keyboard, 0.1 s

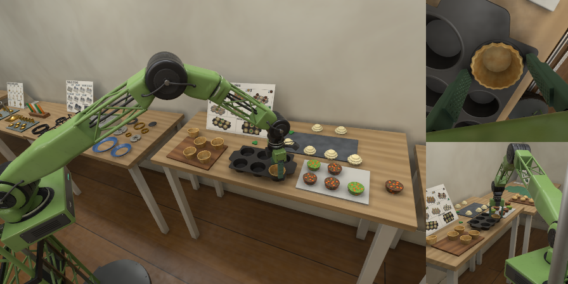R 154 775 798, 0 100 0, 11 0 -99, 85. Base. Camera 822, -11 58 81, 98 18 0

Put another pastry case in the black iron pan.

> a5 r8 w2
